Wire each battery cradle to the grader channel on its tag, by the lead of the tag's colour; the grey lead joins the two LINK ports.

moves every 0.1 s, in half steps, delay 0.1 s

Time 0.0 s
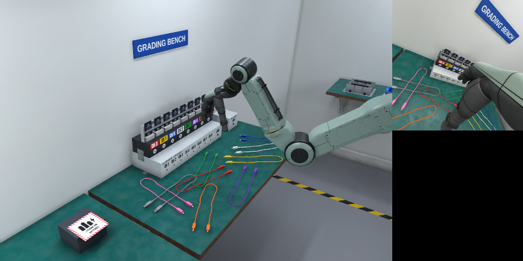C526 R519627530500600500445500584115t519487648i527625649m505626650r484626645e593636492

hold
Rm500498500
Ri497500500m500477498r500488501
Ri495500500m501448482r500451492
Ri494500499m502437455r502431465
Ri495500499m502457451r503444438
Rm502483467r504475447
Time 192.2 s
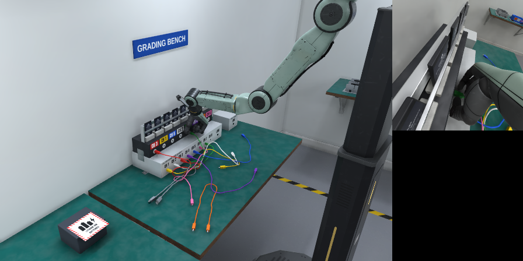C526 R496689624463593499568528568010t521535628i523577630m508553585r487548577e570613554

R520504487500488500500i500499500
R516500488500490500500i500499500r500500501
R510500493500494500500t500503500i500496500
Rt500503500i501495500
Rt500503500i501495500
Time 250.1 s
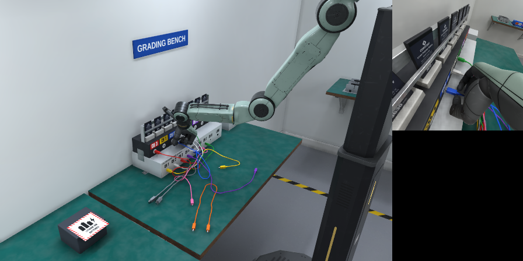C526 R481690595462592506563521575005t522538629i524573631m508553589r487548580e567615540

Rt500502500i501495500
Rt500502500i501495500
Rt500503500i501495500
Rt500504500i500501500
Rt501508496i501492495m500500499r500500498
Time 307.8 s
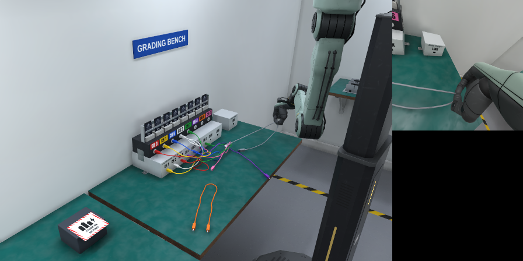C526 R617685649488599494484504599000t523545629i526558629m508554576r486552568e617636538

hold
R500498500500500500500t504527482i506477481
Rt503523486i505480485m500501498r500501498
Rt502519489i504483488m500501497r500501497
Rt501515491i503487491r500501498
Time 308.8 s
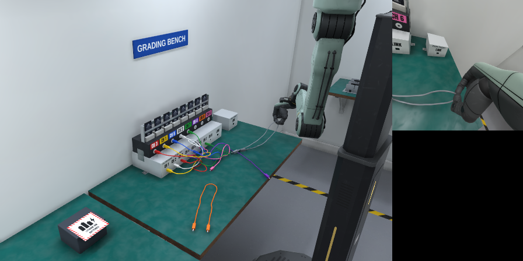C526 R617685649488599494479504598000t523544629i526558630m508554575r486552566e618636540

R504506502500502500500
R513516508500504500500
R521524512500506500500
R526530515501510502500
R532536519503512500500
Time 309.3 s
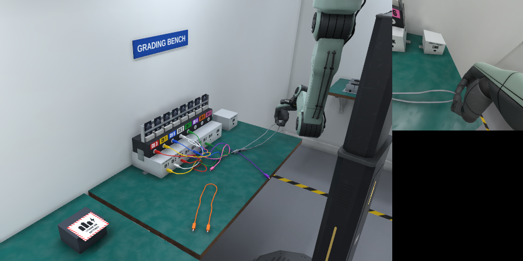C526 R621689651487599494483504598000t523544629i526558630m508554575r486552567e618635541

R534540519502512499500t502516491i503486490
R536544521502512499500t502519489i504484488
R536544521503512500500t503522486i505482485r500499500
R534546519503512500500t503525484i505479483
R534546519503514498500t504527482i506477481
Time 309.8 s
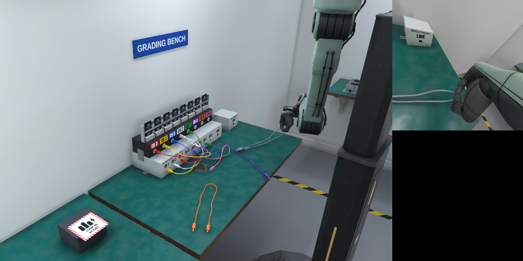C526 R630701656485599497494502600000t523544629i526558629m508554575r486552567e621634546

R532542519503512498500t504529480i506476479
R528540517502510499500
R524536515502510499500
R517532510502508499500i506476479
R512520506502506499500
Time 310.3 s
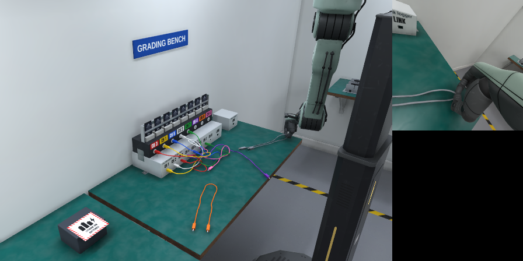C526 R638712661486599500505501600000t523545628i526558629m508554575r486551567e623633552

R507508502t503525483i505478482r500501499
Rt502521487i504481486m500501498r500501498
Rt502520488i504482487m500500499r500501499
Rt503523485i505480484
Rt503526483i505478481m500500501r500499501
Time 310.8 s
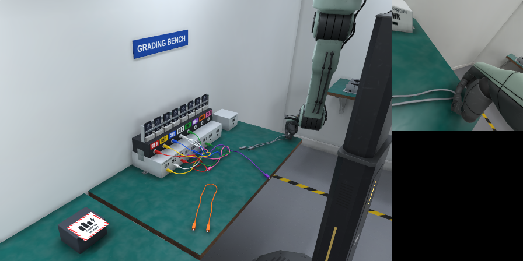C526 R639714662486599501507500600000t523545628i526558629m508554574r486553566e624632553

Rt504528481i506476479m500500501
hold
hold
hold
hold
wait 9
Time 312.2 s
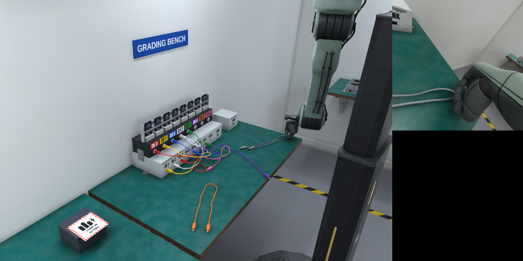C526 R639714662486599501507500600000t524545628i526558629m508554575r486552567e624632553

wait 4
Rt503526483i505479482m500500501r500500501
Rt501514492i502492492m500500502r500498505
Rt500498500i499511500m500499507r500497508
Rt499490502i497519502m500499508r500499506
R498500501t500488502i497519503m499500507r500499507
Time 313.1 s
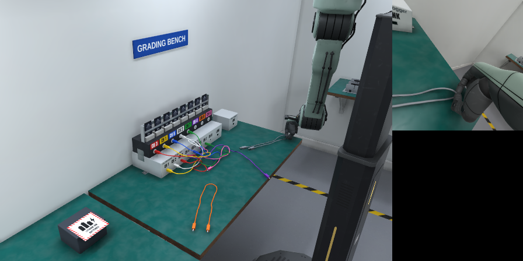C526 R639714662486599501507500600000t522546627i526561628m508554578r486549572e624632553

Rt500490501i498514502m499500507r500499506
Ri499504500m500499506
Rt500500499i500498500m500500502
R499492498t500503499i500496499m500500501r500501500
R500478500t500501500i500499500
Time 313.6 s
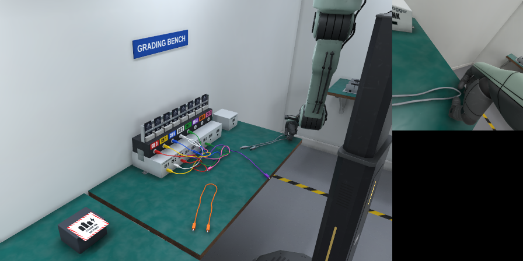C526 R639714662486599501507500600013t522534629i523579631m508553589r486548580e624632553

R492462496i500499500
R473450488501496502500
R449448475501490504500
R425458463499486506500
R408466456499482506500r500499500
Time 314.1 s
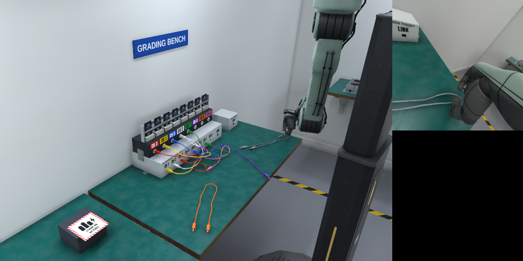C526 R633704659485599501503500600011t522535629i523577631m508553589r487549580e621634547

R401474454500478507500
R400478452500476510500
R399480451498476511500
R398482454498476511500
R401488454497478510500
